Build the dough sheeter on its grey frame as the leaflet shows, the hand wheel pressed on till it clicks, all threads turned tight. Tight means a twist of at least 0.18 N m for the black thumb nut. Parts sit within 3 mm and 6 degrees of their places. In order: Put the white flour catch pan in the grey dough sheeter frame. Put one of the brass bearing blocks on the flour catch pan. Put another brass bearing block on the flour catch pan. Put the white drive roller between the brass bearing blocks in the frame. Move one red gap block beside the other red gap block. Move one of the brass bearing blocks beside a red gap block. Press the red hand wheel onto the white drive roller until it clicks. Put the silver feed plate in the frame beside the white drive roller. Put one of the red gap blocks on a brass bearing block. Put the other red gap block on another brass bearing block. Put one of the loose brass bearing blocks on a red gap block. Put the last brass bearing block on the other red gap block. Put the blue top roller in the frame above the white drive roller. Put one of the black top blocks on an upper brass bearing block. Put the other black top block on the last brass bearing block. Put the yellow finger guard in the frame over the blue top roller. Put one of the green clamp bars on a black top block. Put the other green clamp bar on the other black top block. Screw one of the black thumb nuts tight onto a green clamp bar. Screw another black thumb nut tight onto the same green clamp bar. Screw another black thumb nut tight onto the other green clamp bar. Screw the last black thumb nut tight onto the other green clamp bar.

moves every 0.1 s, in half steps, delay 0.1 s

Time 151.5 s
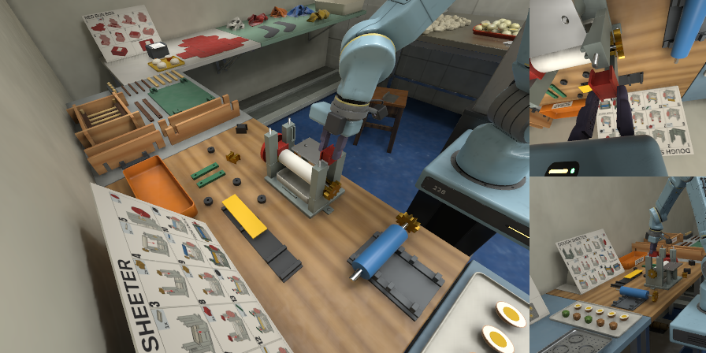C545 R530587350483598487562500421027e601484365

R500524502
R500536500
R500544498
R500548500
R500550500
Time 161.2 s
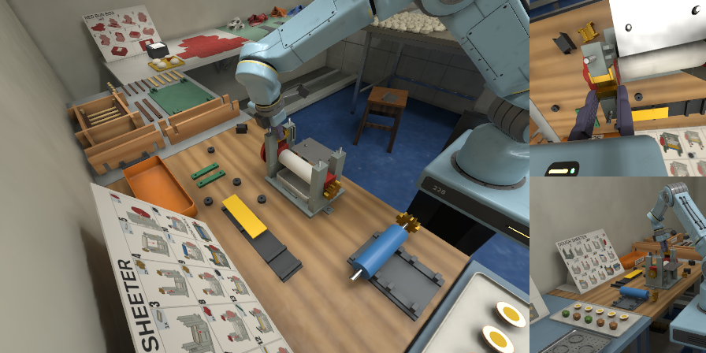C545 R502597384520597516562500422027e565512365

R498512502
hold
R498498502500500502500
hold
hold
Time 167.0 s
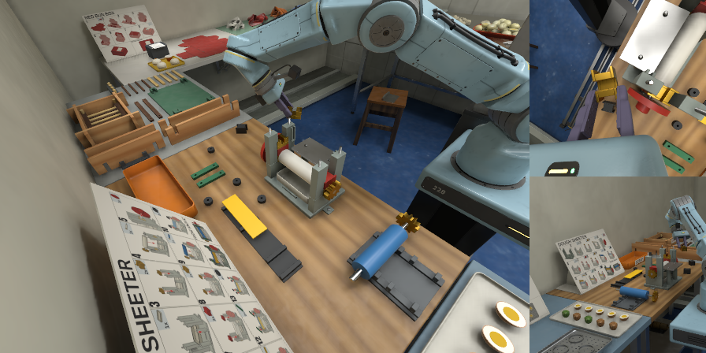C545 R511589403559580490483501401027e556526380

R525432430500460500500
R530450418502462500500
R531468412500462498500
R532484408500460498500
R532500406500462500500
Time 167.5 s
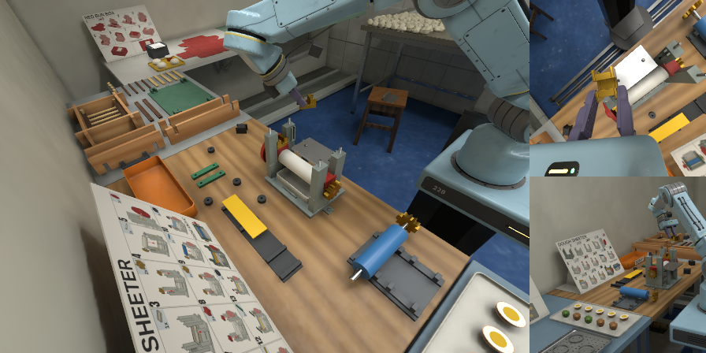C545 R518573383558580513520501402027e567510363

R530516408500462500500
R530528408500462500500
R528540415500464500500
R527550421500468500500
R519550443500480500500
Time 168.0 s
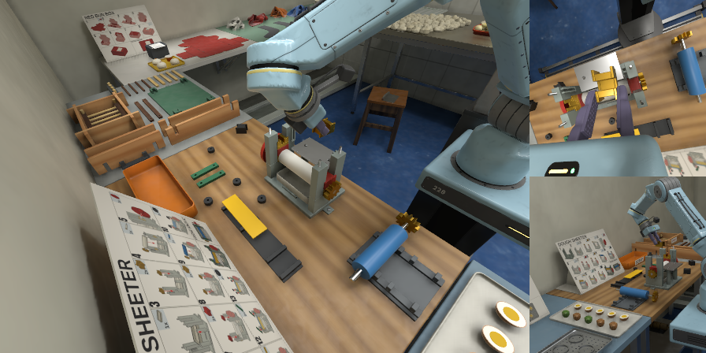C545 R527578358550580533554501416027e576504348

R513544465500492500500
R505526485500498500500
hold
R500500500
hold
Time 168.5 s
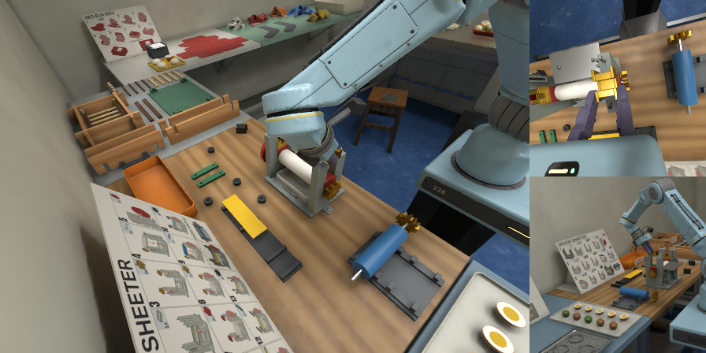C545 R529587349547580538562501421027e576506342

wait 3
R500502502
R501504506
R501508504
R500510502
R500514500
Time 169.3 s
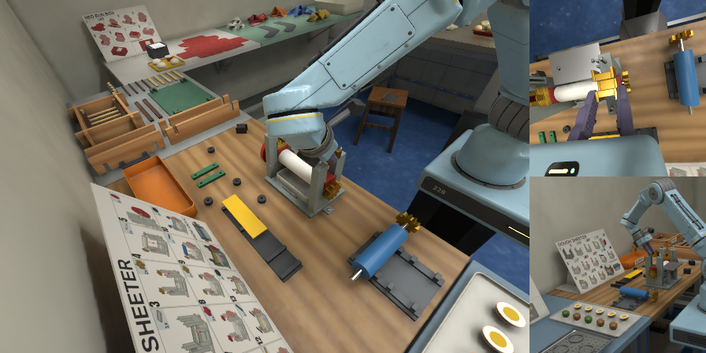C545 R530589349547580537562501421027e576506343

R500514500
hold
hold
hold
R500518500
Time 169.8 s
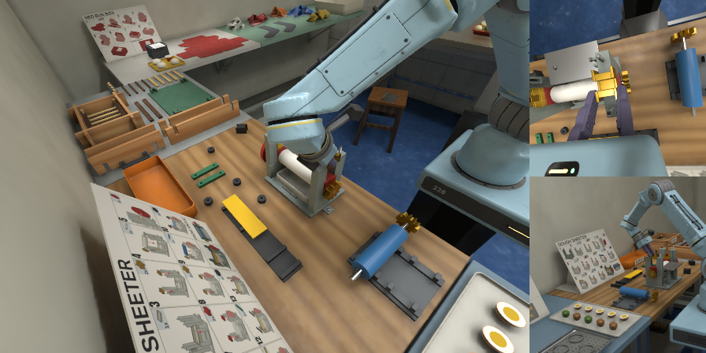C545 R530591349547580537562501421027e575507342

R500536500
R500542500
R500538502
R500530500
R500522500
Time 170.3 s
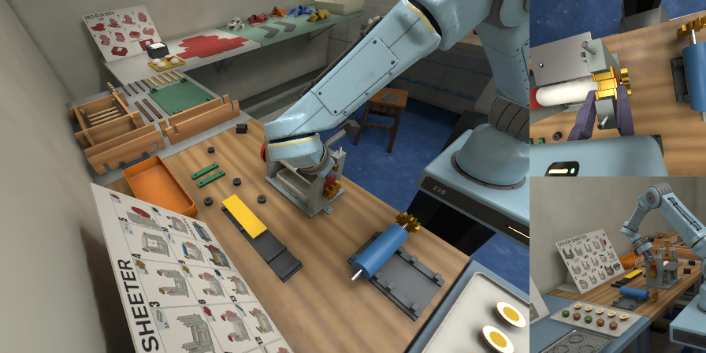C545 R530600350547580537562501421027e572510341

R500510500
hold
hold
R500500500500500500510
hold
hold
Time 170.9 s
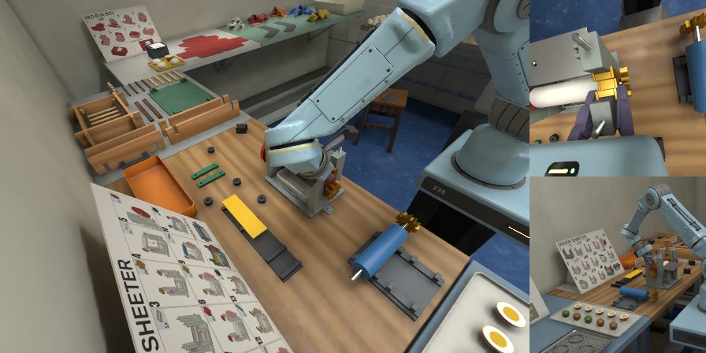C545 R530602350547580537562501421028e570512341

hold
R500498500
R497492495
R492482489
R482466483
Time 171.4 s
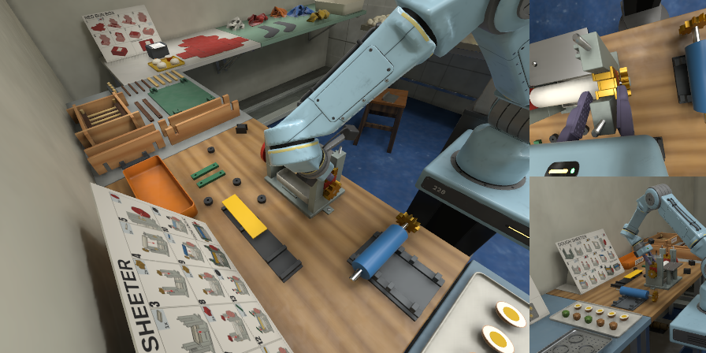C545 R529602349547580537562501421038e571512341

R475450477
R480440469498500500500
R496440462497500505500
R529450449490498512500
R557468438484500520522
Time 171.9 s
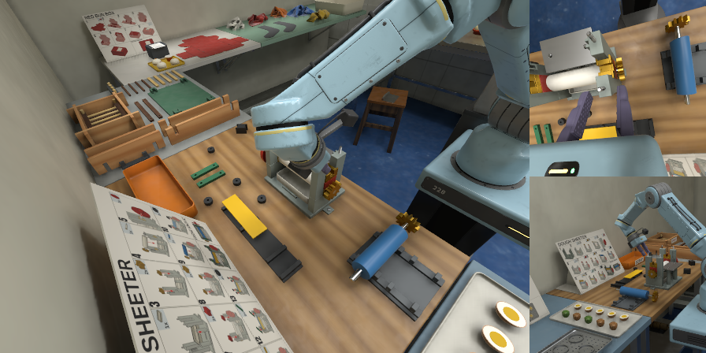C545 R525588342545581536562501421038e573509340

R571494437480500524500
R576518440479500527500
R572540443479500527500
R567554448479500527500
R560566451479500527500
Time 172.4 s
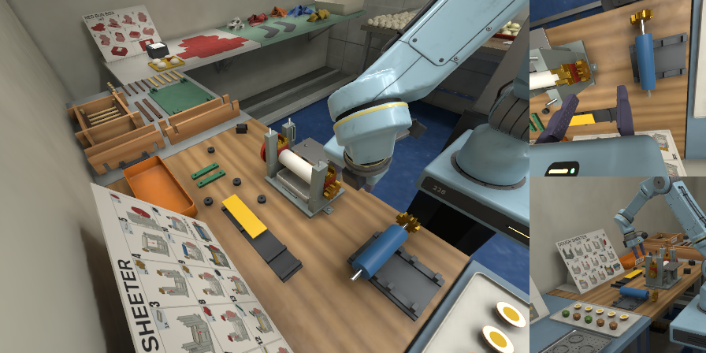C545 R543589325525594521562501422060e592493340

R554570456479500527500
R549580461478500525500
R542580467482500522500
R528568478489500515500
R520554486
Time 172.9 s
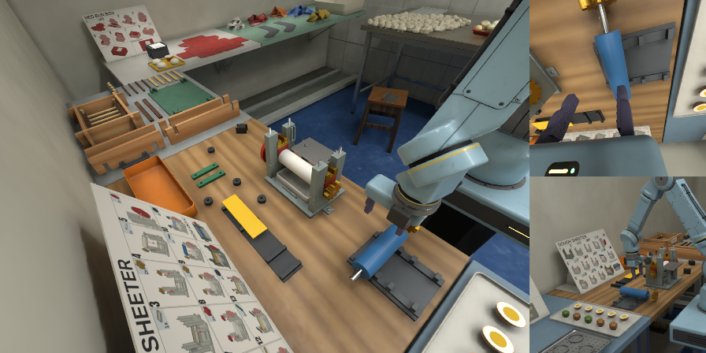C545 R558609313503600502562500421060e598491337

R509530494498500502500
hold
hold
hold
hold
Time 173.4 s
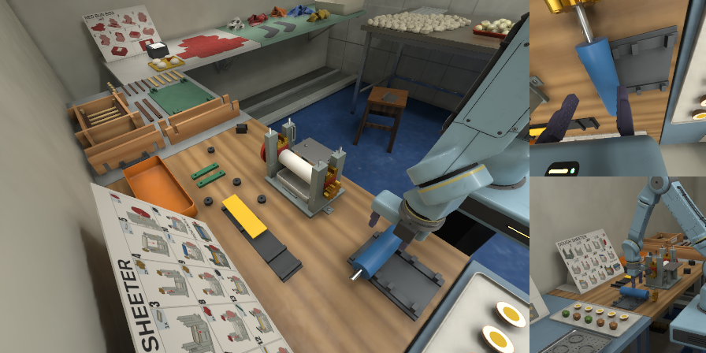C545 R561616311500600500562500421060e596494333

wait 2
R498512498
R498526498500498500500
R498536498
R498538498
R498538498
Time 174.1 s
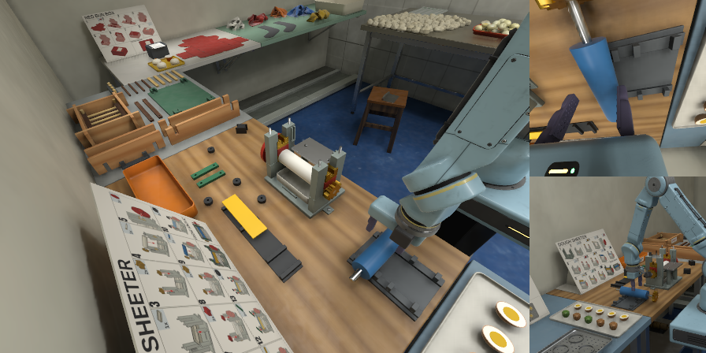C545 R560621311500600500562500422060e593497331

R500538500
R500530502
R498522502498500502460
R498512502498500502460
R500504502500500500460
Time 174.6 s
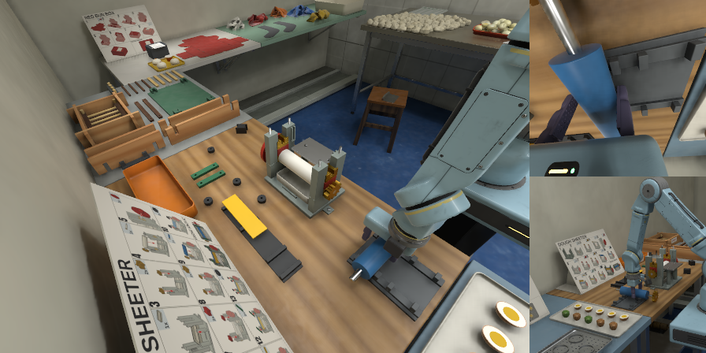C545 R560630311499600499562500422058e587503328

R500500500500500500460
R500500500500500500490
R500500500500500500490
R500496500500500500490
R500478500
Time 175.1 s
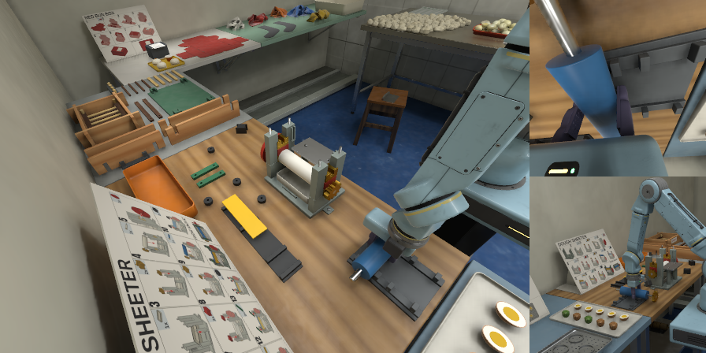C545 R560631311499600499562500422043e587503328

R498456500
R497434505500504500500
R492418510500512500500
R484406520500530500500
R475402527500546500500
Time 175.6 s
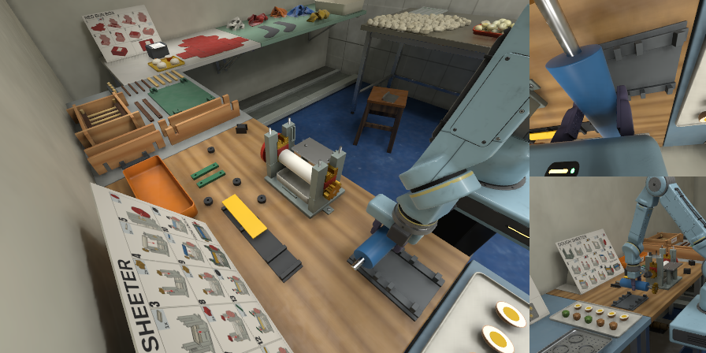C545 R559618312499600499559500419043e594495334

R463404538502554500500
R457408548502558500500
R451418553500558500500
R448424557500556500500
R442432565500556500500
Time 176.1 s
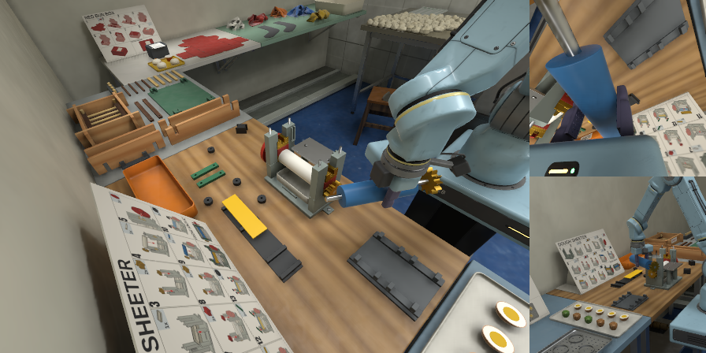C545 R549593324499600500512500401043e606485344

R437440570500558502500
R435454572502556500500
R432464577502558500500
R430482577500556500500
R428496580500556500500
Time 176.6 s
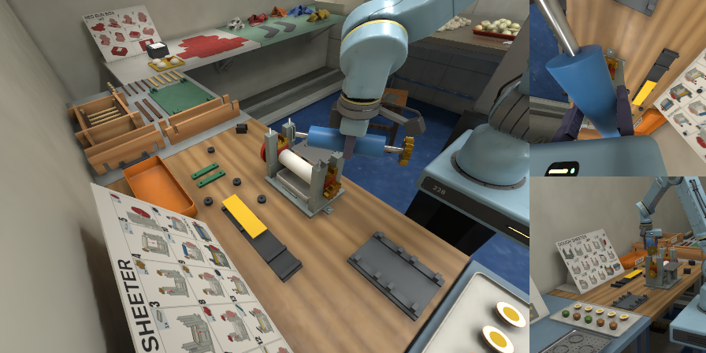C545 R532578343500600500459500409043e603485349

R430514579502554500500
R437528574502548502500
R454536554500530502500
R470536533500512500500
R487524515500504500500
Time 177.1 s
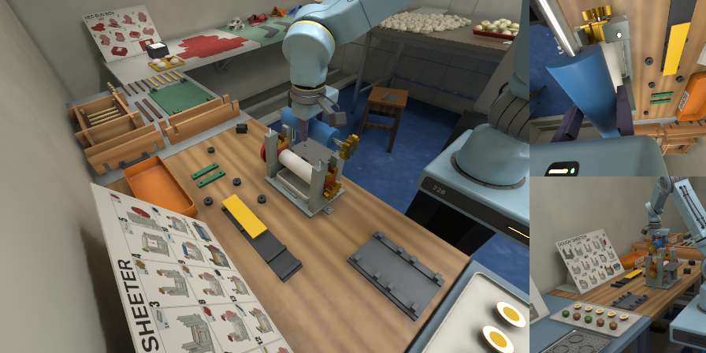C545 R515583363499600500423500436043e587494350

R497506505
hold
hold
hold
R502498500
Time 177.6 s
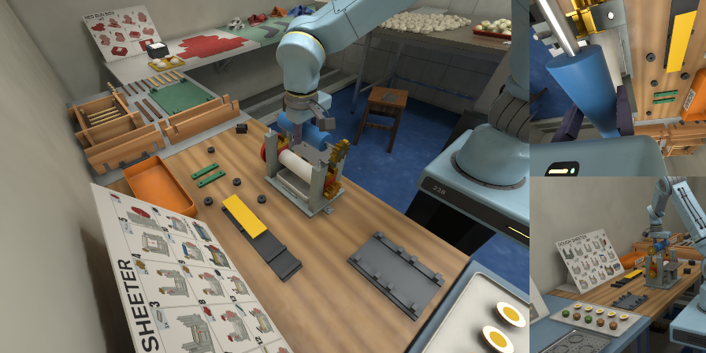C545 R513587365499600500422499438043e584496351

hold
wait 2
R502514502502500500500
R502532502504502499500
R502548502
R502552502
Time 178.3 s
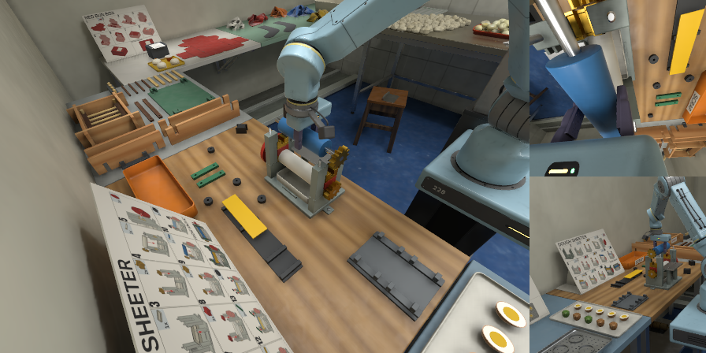C545 R513592365499600502421500438043e583497350

R500542502
R500526500
R502514500
R502510500
R500510500
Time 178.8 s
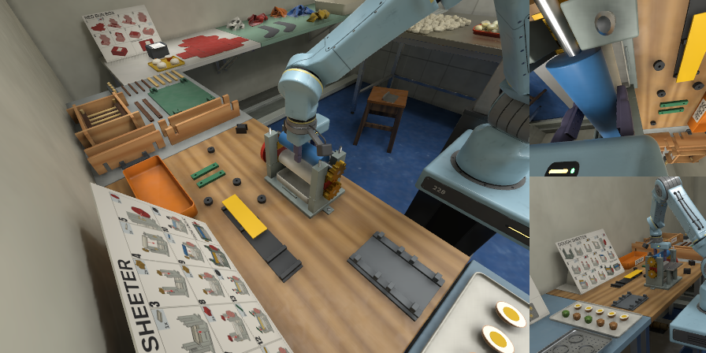C545 R513602366499600502421500438043e578501349

R500512502
R500514502
R500514500
R502508500
R502500500
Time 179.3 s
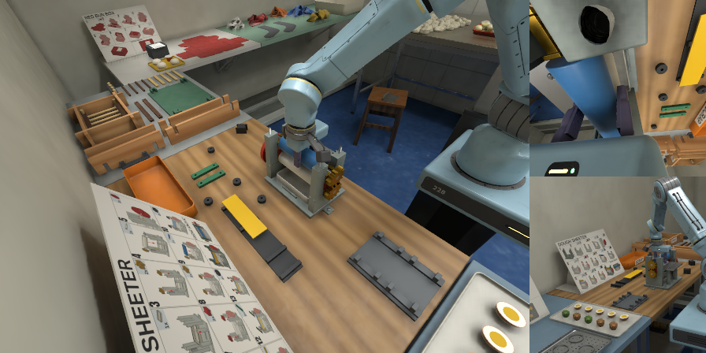C545 R513606366499600502421500438043e576503349

hold
hold
R500500500500500500511
hold
hold
hold
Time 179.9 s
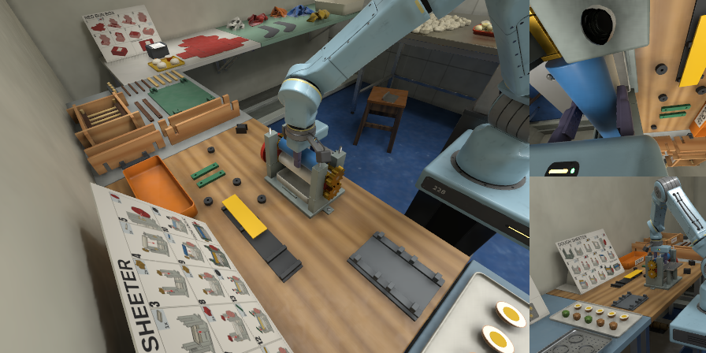C545 R513606366499600501422500438051e576503349

R500496500
R498484498
R498464498
R500444498
R498428509500494500500
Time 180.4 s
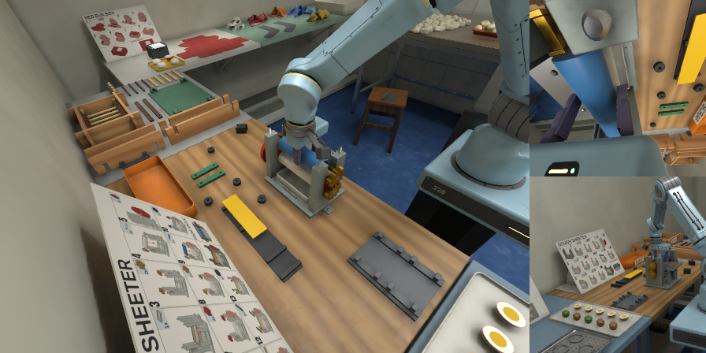C545 R513602365499600502422500438054e578501349

R493416528500480500500
R490416551500460500500
R485426568500440498500
R482448585500428498488
R481476596500424498500
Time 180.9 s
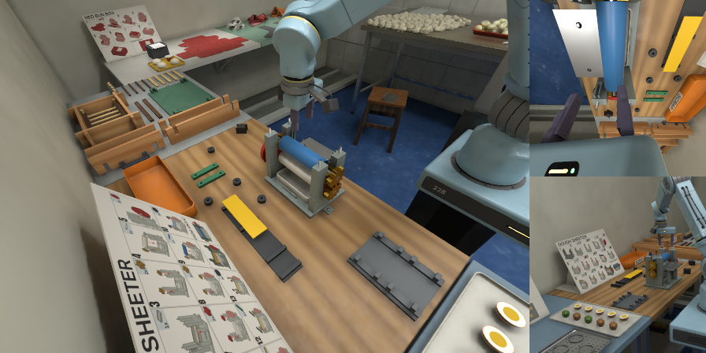C545 R511580375499600502443501418054e584495358

R481506600500422500500
R482538593498420500500
R484562583498422500500
R484578575500424500500
R486588564500422500500
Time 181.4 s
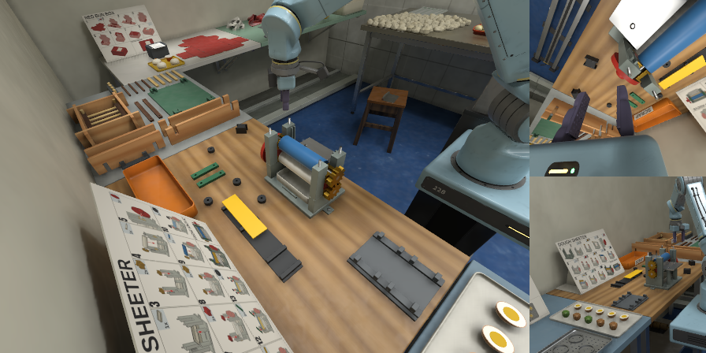C545 R506585401500600501513501401042e578499377

R489594557500422500500
R492594551500426500500
R491598547500428500500
R491590538500444500500
R495576526500470502500
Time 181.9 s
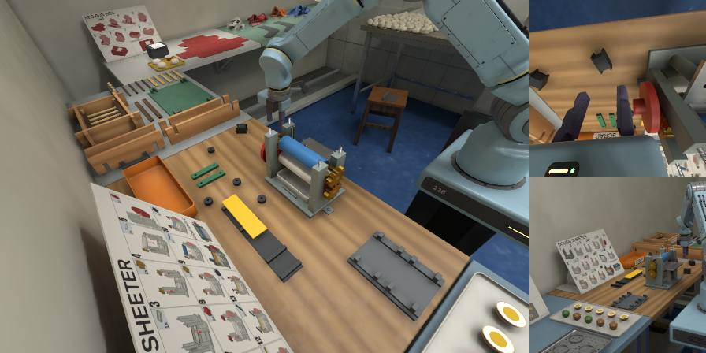C545 R504610417500600501575500434042e568513394

R498550513500488502500
R501522504
hold
hold
hold
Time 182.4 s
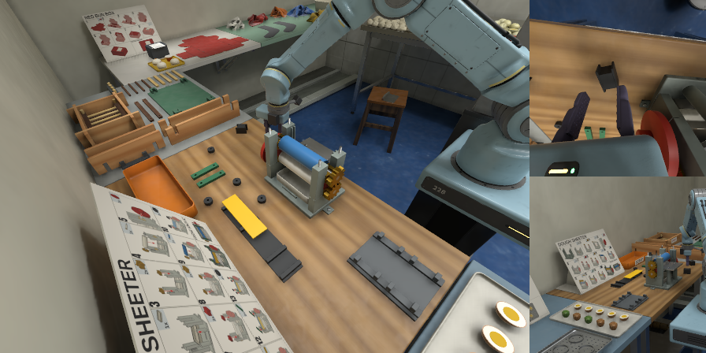C545 R503621421500600501584501445042e564519399

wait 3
R498512498
R496524499
R498532498
R500532498
R498526500
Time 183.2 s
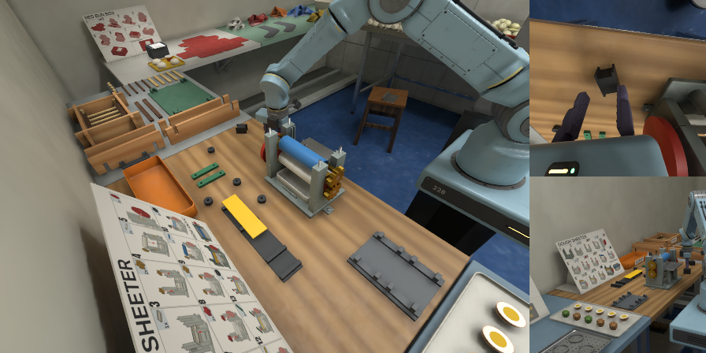C545 R503625421500600501584501445042e563522399

R496520501
R498510500
hold
hold
R500500500498500500460
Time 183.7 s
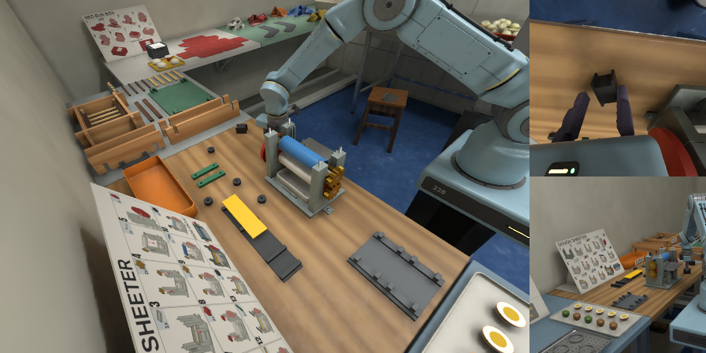C545 R502630421500600501584501445042e561525400

R500500500500500500460
R502500502500500500460
R502500500500500500464
hold
hold
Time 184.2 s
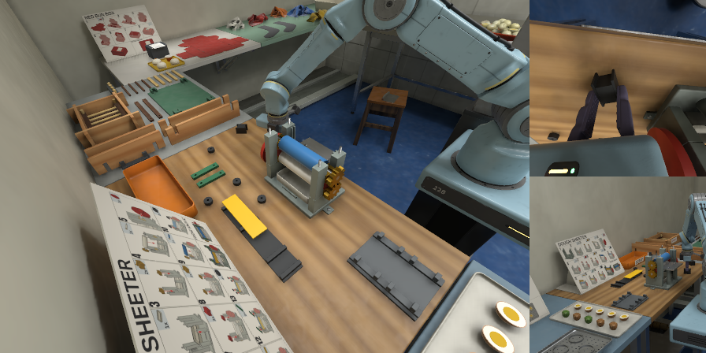C545 R502630421500600500584500445027e561525400

R498488500
R500464498
R500438488500504500500
R501416475500508500500
R503406463500512500500
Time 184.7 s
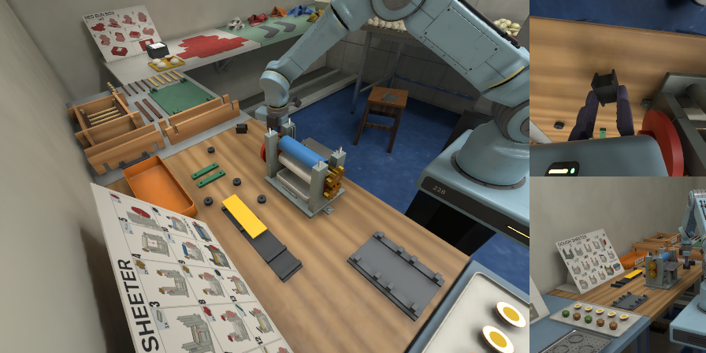C545 R502620419499600500582501443027e564520398

R503404456500516500500
R504404448500518500500
R503410446500518498500
R504410440500518498500
R503414436500518500500
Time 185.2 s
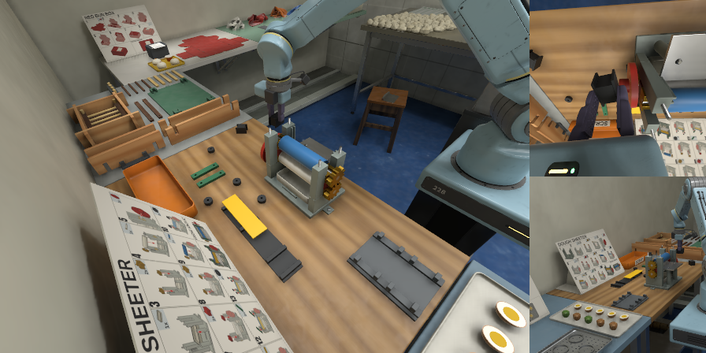C545 R503594406499600500573501431027e573506387

R506426427500516500500
R506448419500516500500
R504484430500514500500
R502526461
R499538486
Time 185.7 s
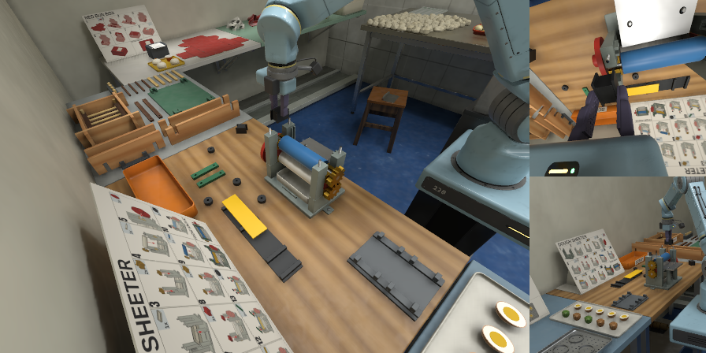C545 R504581387499600501562501422027e580497375

R501520496
hold
hold
hold
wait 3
R498504502500502498500
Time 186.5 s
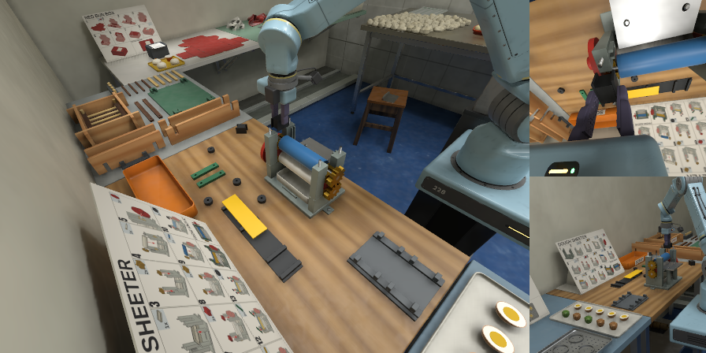C545 R504585386499600500562501422027e578498375

R499510504
R498512502
R500514500
R500524500
R500536502
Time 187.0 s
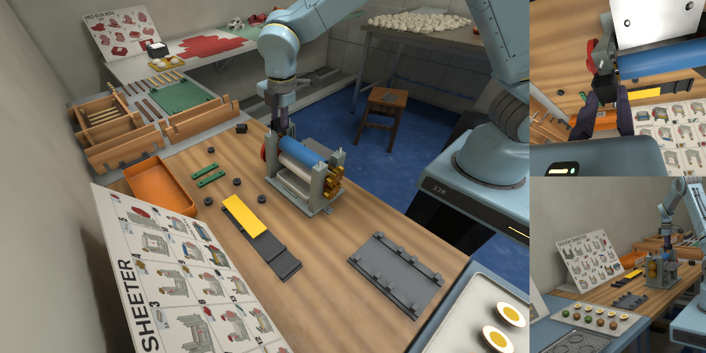C545 R504588386500600500562500421027e577500375

R500532502
R500524502
R500514502
hold
hold
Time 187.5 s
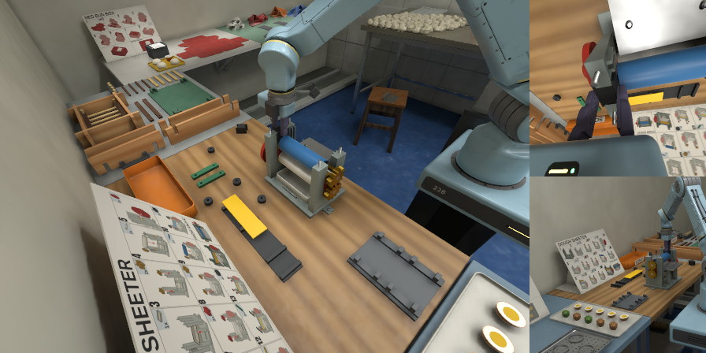C545 R504594386500600500561500421027e574502375

R500502502500500500511
hold
hold
hold
R500496502
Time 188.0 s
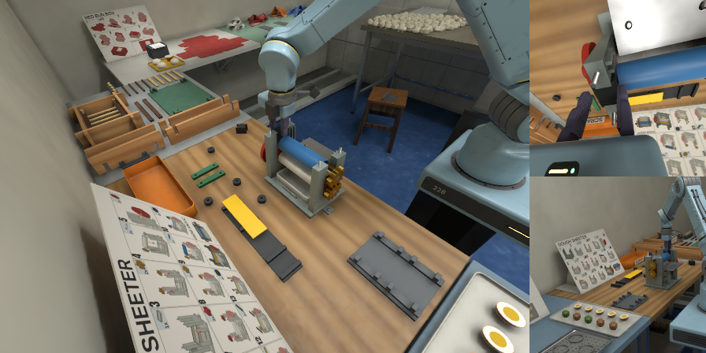C545 R504595386500600500562500421038e574502375

R502486500
R502468500
R500448500
R491448516500504502500
R477462546501510504500
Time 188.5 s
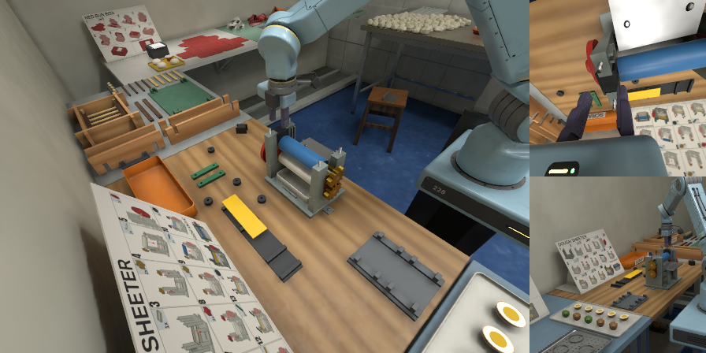C545 R504586386500600500561500421038e577500375

R463490571499516504500
R457518580495524507500
R454536585496530511504
R456542584498532511500
R457544580498532511500
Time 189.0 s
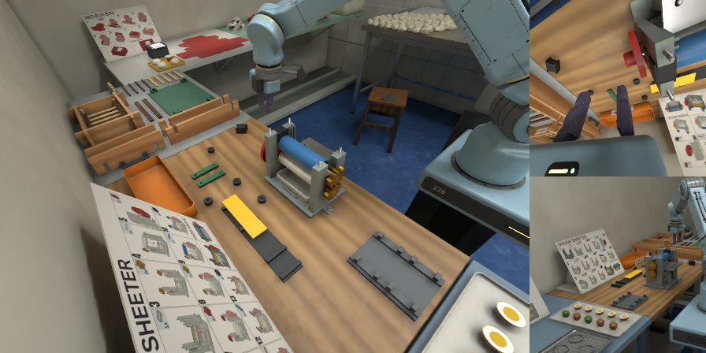C545 R494588407493600499543502410042e572506383

R457548578496532513500
R457552580496532513500
R459552578498530511500
R459556578498532511500
R460558573498532511500
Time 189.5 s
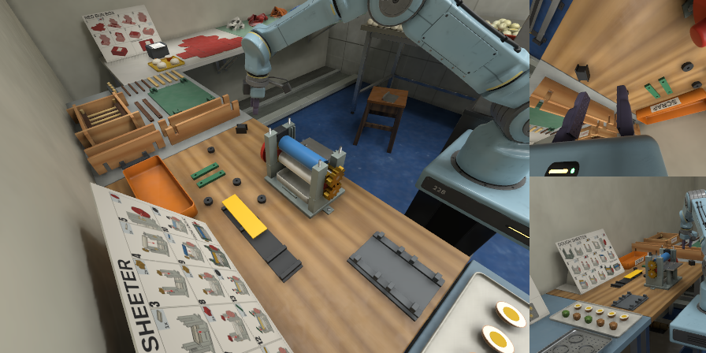C545 R482602429483598500514502401042e562521395

R460562573498532513500
R460564567498528511500
R466562556498520509500
R475554538499512504500
R486538519
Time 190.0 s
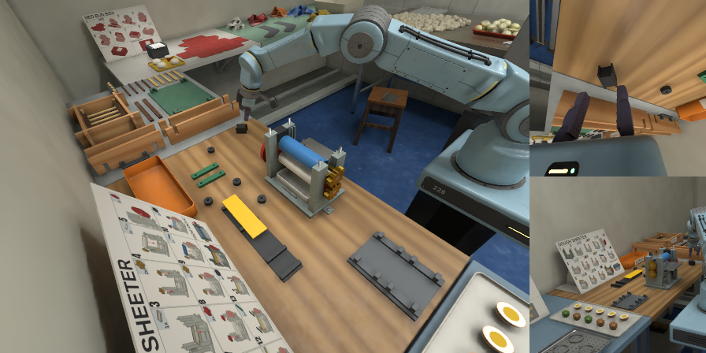C545 R472620447475597503489500401042e554546408

R493516506
R498502500500500502500
hold
hold
hold
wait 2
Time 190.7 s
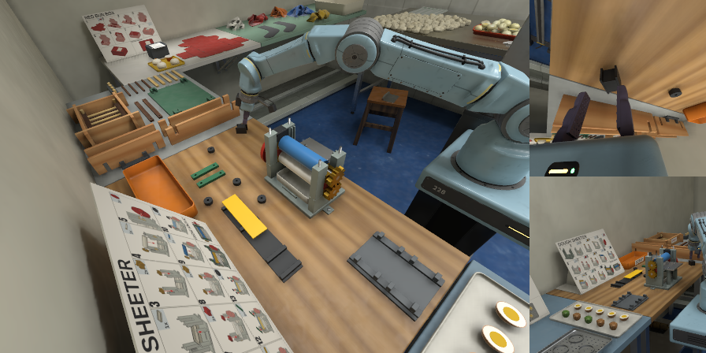C545 R472622448474597503489500401042e554549408

R498510498
R493522497
R489530498
R492530500
R494524501
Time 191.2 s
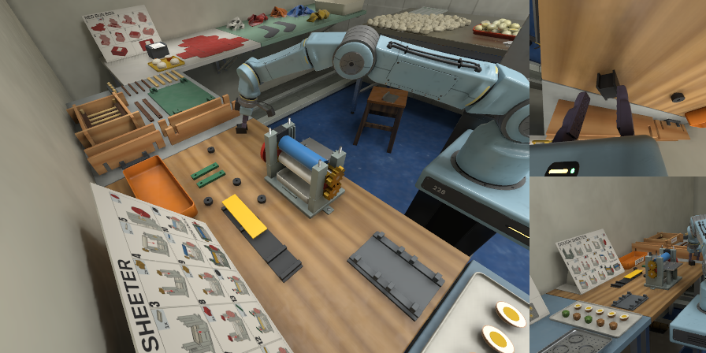C545 R470627447474597503489500401042e552553408

R495516503
R498510502
R500504502
hold
R500500500500500500460
R500500500500500500460
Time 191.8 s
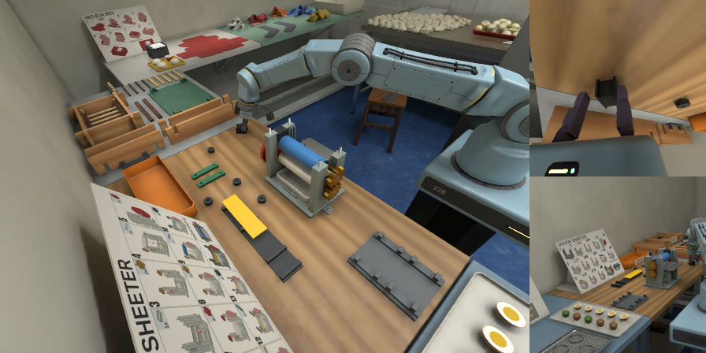C545 R469630448474597503489500401042e552557409

R500500500500500500460
hold
hold
hold
R500496500
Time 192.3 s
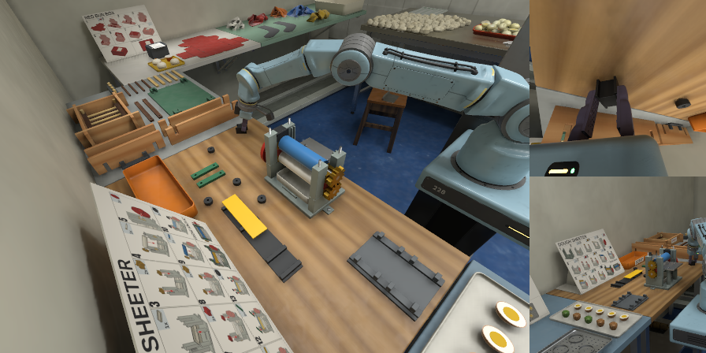C545 R469630448474597503489500401027e552557409

R500476498
R503452495500498500500
R511428484500492500500
R520416469500488500500
R530414455500484500500
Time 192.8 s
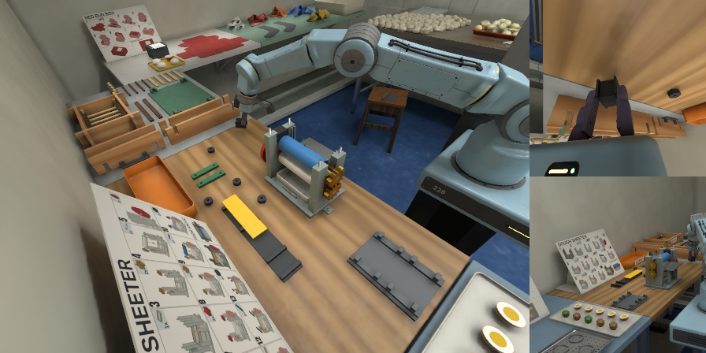C545 R470621446474597503491500400027e553549408

R538420445500482500500
R543428438500482500500
R546430434500482500500
R549436429500480498500e544414456
R551444427500480498500
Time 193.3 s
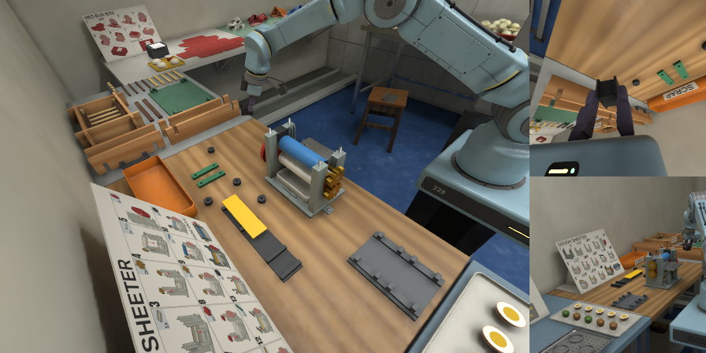C545 R480599431473596499507501400027e564520399

R552448424500482498500
R554452424500482500500
R553458420500480500500
R555462418500480498500
R557468419500480498500
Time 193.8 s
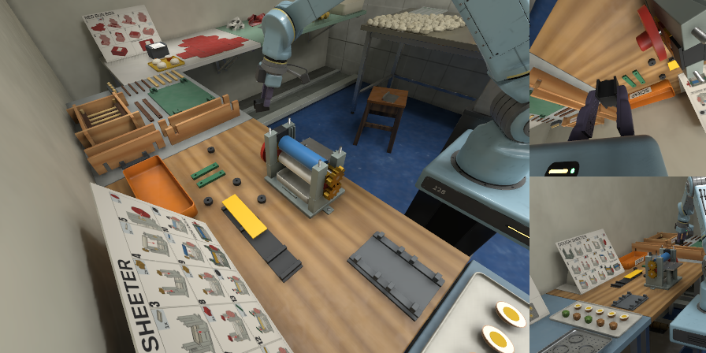C545 R495585410474596494525501403027e578501387

R559472417500480500500
R559478417500482500500
R556484415500482498500
R558492413500480498500
R560496412500480500500
